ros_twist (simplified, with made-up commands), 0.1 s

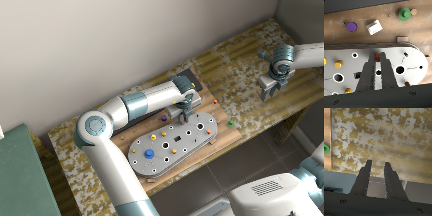R 439 -390 114, 0 0 -100, 0 -100 0, 28. L 531 -57 77, 0 0 -100, 0 -100 0, 11. Base. Camera 52 203 1292, 42 -16 -89, -48 -87 -8

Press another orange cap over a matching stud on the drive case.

right_twist: {linear: {x: -0.004, y: 0.000, z: 0.003}, angular: {x: 0.00, y: 0.00, z: 0.00}}
right_gripper: {position: 0.028}
left_twist: {linear: {x: -0.003, y: 0.001, z: -0.051}, angular: {x: 0.00, y: 0.00, z: 0.00}}
left_gripper: {position: 0.000}
cmd_vel: {linear: {x: 0.000, y: 0.000}, angular: {z: 0.00}}
